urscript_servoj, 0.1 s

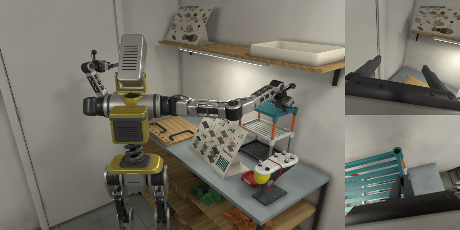R joints 87 114 -70 60 84 -68 0, 168 -841 351, 37 -47 -80, -81 -58 -3, 10. L joints 63 -2 20 124 31 -109 -17, 491 220 575, 90 -43 -7, -43 -90 -7, 110. Torso joints 481. Base. Camera -1224 -275 914, 92 5 -38, 4 -100 -3
servoj([1.5107, 1.9862, -1.2280, 1.0387, 1.4733, -1.1876, -0.0022]) # right
rq_move(233) # right
servoj([1.1041, -0.0406, 0.3543, 2.1665, 0.5427, -1.9025, -0.3052]) # left
rq_move(0) # left
set_torso([0.481])
set_base([0.000, 0.000, 0.0000])

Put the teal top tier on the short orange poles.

servoj([1.5201, 1.9930, -1.2483, 1.0458, 1.4835, -1.1771, 0.0002]) # right
rq_move(255) # right
servoj([1.1040, -0.0405, 0.3551, 2.1667, 0.5433, -1.9027, -0.3054]) # left
set_base([0.000, 0.000, 0.0004])
